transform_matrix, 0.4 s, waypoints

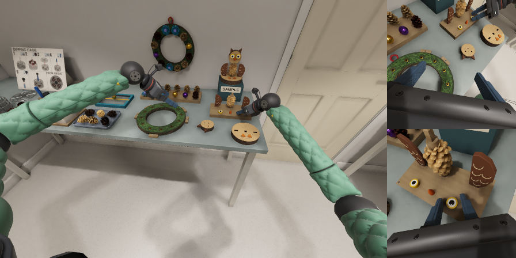R 930 -158 41, 55 46 -70, 64 -77 0, 38. L 776 223 186, 38 -55 -74, -82 -57 0, 110. Base. Camera 146 14 585, 73 11 -67, 15 -99 0
right matrix: 0.538 0.642 0.547 0.930 0.451 -0.767 0.456 -0.158 0.712 0.001 -0.702 0.041; gripper: 0.038
left matrix: 0.426 -0.819 0.384 0.776 -0.607 -0.573 -0.550 0.223 0.671 0.001 -0.741 0.186; gripper: 0.110
base: 0.000 0.000 0.000

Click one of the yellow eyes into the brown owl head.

right matrix: 0.532 0.642 0.552 0.929 0.451 -0.767 0.456 -0.158 0.716 0.006 -0.698 0.040; gripper: 0.000
left matrix: 0.426 -0.820 0.384 0.776 -0.607 -0.573 -0.550 0.223 0.671 0.001 -0.742 0.186
